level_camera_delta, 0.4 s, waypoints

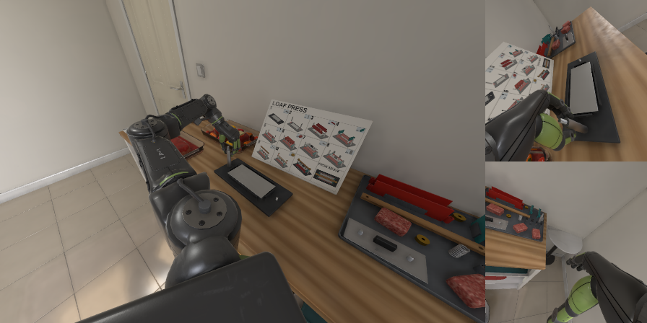R 340 135 -273, 0 100 0, 94 0 33, 96, tips 15 -12 123, 21 106 124, 4 106 125, -13 107 122, -28 104 102. L -57 409 606, -1 100 0, -93 -1 36, 15, tips 15 -27 125, 24 -60 126, 6 -55 124, -10 -43 56, -22 -41 51. Base. Head 71 37. Camera 501, 0 61 80, 100 0 0

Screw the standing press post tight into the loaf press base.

R499500499 L495500502502421501511t500501499i499493500m500489501r500502508l501502507 B500500500
